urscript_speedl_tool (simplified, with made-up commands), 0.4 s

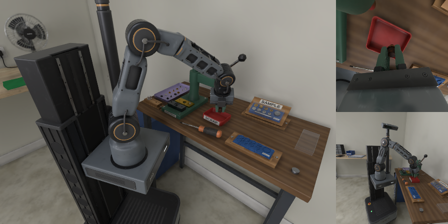R 236 427 715, 13 94 30, 97 -6 -22, 17. Base. Camera 1345, -1 53 85, 100 1 0

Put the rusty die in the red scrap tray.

speedl(in_tool([0.009, 0.005, 0.045, -0.05, 0.05, 1.28]), a=5)
rq_move(254)
set_base([0.000, 0.000, 0.000])
